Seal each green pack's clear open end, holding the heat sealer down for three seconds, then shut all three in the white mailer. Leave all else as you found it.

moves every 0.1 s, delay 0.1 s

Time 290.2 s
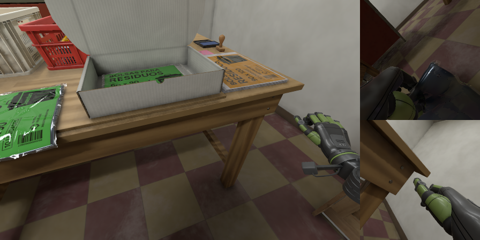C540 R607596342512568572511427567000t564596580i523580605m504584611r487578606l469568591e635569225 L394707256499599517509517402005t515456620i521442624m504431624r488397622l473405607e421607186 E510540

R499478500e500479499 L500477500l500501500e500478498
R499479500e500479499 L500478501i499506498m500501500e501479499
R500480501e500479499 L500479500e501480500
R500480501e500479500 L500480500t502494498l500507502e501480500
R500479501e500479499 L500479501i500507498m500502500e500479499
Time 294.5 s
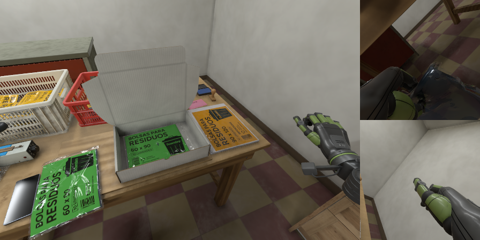C540 R607597342512568572511427567000t564596580i523580605m504584611r487578606l469568591e635568225 L394707256499599517509517402004t514456621i522443624m504432624r488397622l472413610e421606186 E510540

hold
hold
hold
hold
hold
hold
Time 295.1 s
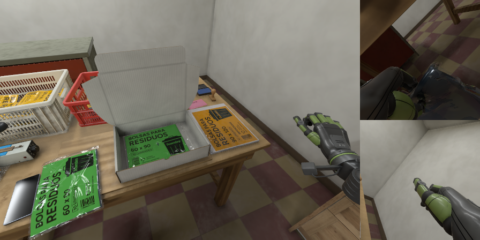C540 R607597342512568572511427567000t564596580i523580605m504584611r487578606l469568591e635568225 L394707256499599517509517402004t514456621i522443624m504432624r488397622l472413610e421606186 E510540

hold
hold
hold
hold
hold
hold
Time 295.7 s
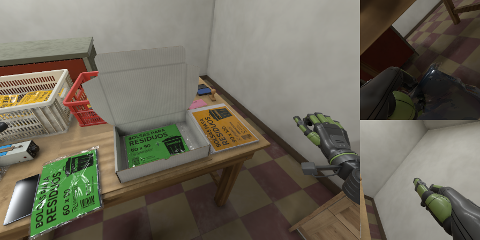C540 R607596342512568572511427567000t564596580i523580605m504584611r487578606l469568591e635568225 L394707256499599517509517402004t514456621i522443624m504432624r488397622l472413610e421606186 E510540

hold
hold
hold
hold
hold
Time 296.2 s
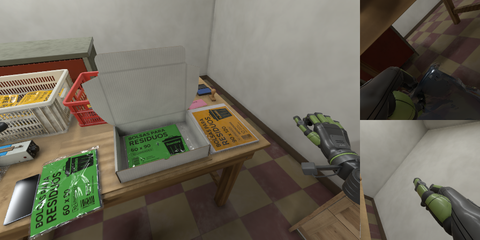C540 R607596342512568572511427567000t564596580i523580605m504584611r487578606l469568591e635568225 L394707256499599517509517402004t514456621i522443624m504432624r488397622l472413610e421606186 E510540

hold
hold
hold
hold
hold
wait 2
